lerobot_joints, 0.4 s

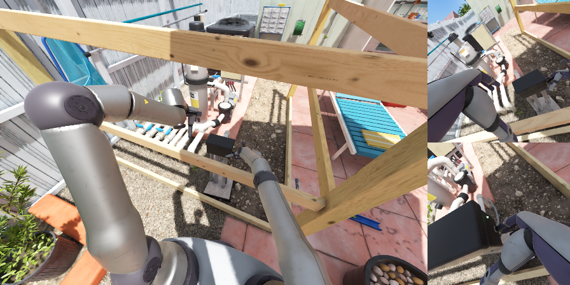R joints -12 100 28 7 22 61, 725 81 592, 5 85 -53, 72 -40 -57, 106, tips 16 -12 136, 28 116 137, 6 116 138, -18 116 134. L joints -2 20 115 -74 21 66, 566 282 955, 0 0 -100, -100 -9 0, 106, tips 17 12 136, 28 -115 137, 5 -116 138, -18 -116 134. Camera 47 22 1444, 66 19 -73, 28 -96 0
{"right_j1.pos": -12.2, "right_j2.pos": 100.4, "right_j3.pos": 27.8, "right_j4.pos": 6.8, "right_j5.pos": 22.4, "right_j6.pos": 60.8, "right_grip.pos": 100, "right_thumb_x.pos": 16.4, "right_thumb_y.pos": -12.2, "right_thumb_z.pos": 135.7, "right_index_x.pos": 28.5, "right_index_y.pos": 115.6, "right_index_z.pos": 137.0, "right_middle_x.pos": 5.5, "right_middle_y.pos": 115.8, "right_middle_z.pos": 137.9, "right_ring_x.pos": -17.6, "right_ring_y.pos": 115.8, "right_ring_z.pos": 133.9, "left_j1.pos": -1.7, "left_j2.pos": 19.8, "left_j3.pos": 115.3, "left_j4.pos": -73.8, "left_j5.pos": 20.8, "left_j6.pos": 65.6, "left_grip.pos": 100, "left_thumb_x.pos": 16.5, "left_thumb_y.pos": 12.1, "left_thumb_z.pos": 135.8, "left_index_x.pos": 28.4, "left_index_y.pos": -114.9, "left_index_z.pos": 137.3, "left_middle_x.pos": 5.5, "left_middle_y.pos": -115.6, "left_middle_z.pos": 137.8, "left_ring_x.pos": -17.6, "left_ring_y.pos": -116.1, "left_ring_z.pos": 133.8}

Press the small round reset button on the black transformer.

{"right_j1.pos": -12.5, "right_j2.pos": 101.1, "right_j3.pos": 26.5, "right_j4.pos": 7.3, "right_j5.pos": 22.7, "right_j6.pos": 60.1, "right_grip.pos": 100, "right_thumb_x.pos": 16.4, "right_thumb_y.pos": -12.1, "right_thumb_z.pos": 135.7, "right_index_x.pos": 28.4, "right_index_y.pos": 114.7, "right_index_z.pos": 137.3, "right_middle_x.pos": 5.5, "right_middle_y.pos": 115.7, "right_middle_z.pos": 137.9, "right_ring_x.pos": -17.6, "right_ring_y.pos": 115.8, "right_ring_z.pos": 133.9, "left_j1.pos": -1.7, "left_j2.pos": 19.8, "left_j3.pos": 115.4, "left_j4.pos": -73.9, "left_j5.pos": 20.8, "left_j6.pos": 65.7, "left_grip.pos": 100, "left_thumb_x.pos": 16.5, "left_thumb_y.pos": 12.1, "left_thumb_z.pos": 135.8, "left_index_x.pos": 28.4, "left_index_y.pos": -114.9, "left_index_z.pos": 137.3, "left_middle_x.pos": 5.5, "left_middle_y.pos": -115.6, "left_middle_z.pos": 137.8, "left_ring_x.pos": -17.6, "left_ring_y.pos": -116.1, "left_ring_z.pos": 133.8}
